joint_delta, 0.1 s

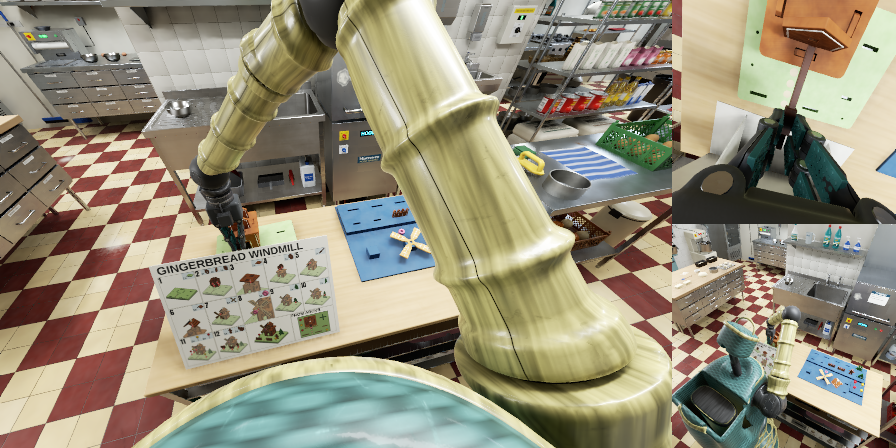R joints 131 -14 39 93 -24 -49 45, 641 220 1016, -11 -1 -99, 17 -99 0, 13. Torso joints 715. Base. Head -8 45. Camera 131 -11 1566, 70 -10 -71, -14 -99 0

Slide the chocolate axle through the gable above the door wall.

R495503501496500494493487 E500500
